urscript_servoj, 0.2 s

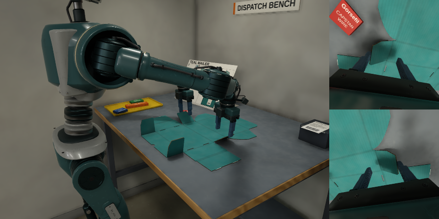R joints 71 27 -89 67 81 -73 40, 551 -160 63, 0 9 -100, 0 -100 -9, 72. L joints 75 26 -96 67 86 -69 43, 549 143 62, 1 -9 -100, 2 -100 9, 73. Torso joints 479. Base. Camera -159 -906 519, 46 83 -33, 87 -49 -3
servoj([1.2420, 0.4768, -1.5516, 1.1677, 1.4169, -1.2793, 0.6975]) # right
rq_move(88) # right
servoj([1.3102, 0.4482, -1.6805, 1.1748, 1.5025, -1.2104, 0.7584]) # left
rq_move(86) # left
set_torso([0.479])
set_base([0.000, 0.000, 0.0000])

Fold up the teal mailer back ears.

servoj([1.2344, 0.4829, -1.4965, 1.1955, 1.4766, -1.2569, 0.6787]) # right
rq_move(94) # right
servoj([1.3034, 0.4586, -1.6213, 1.2001, 1.5608, -1.1884, 0.7322]) # left
rq_move(94) # left
set_base([0.000, 0.000, 0.0002])
